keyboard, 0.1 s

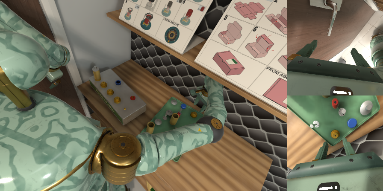R 372 673 504, 0 100 -1, -38 1 92, 47. L -420 489 502, -63 74 24, 60 65 -47, 110. Base. Camera 772, 6 76 64, 100 -8 0

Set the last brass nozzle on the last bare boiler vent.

R> f13
